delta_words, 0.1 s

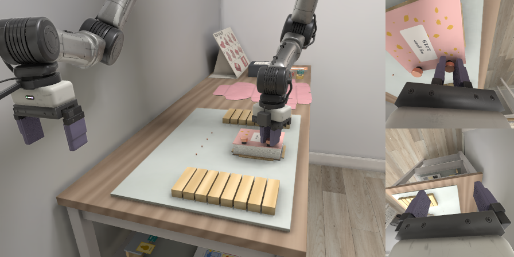R -268 219 491, 0 100 0, -94 0 34, 94. L 204 382 770, 0 100 0, 70 0 -71, 20. Base. Camera 1224, -2 40 92, 100 6 0

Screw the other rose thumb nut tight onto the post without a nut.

R right 0 L left 1 cw 8 close 20 B500500500
